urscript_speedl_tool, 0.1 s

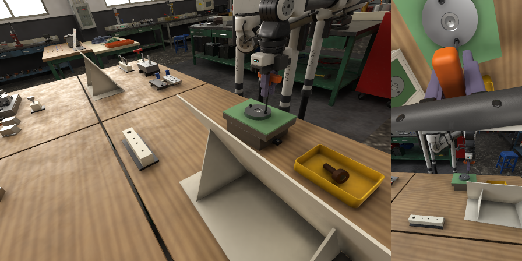R 198 257 556, 1 100 0, 88 -1 47, 17. Base. Camera 429, -6 56 83, 99 11 0

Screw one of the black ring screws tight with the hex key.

speedl(in_tool([-0.003, -0.003, 0.000, 0.02, -0.03, -2.23]), a=5)
rq_move(255)
set_base([0.000, 0.000, 0.00])
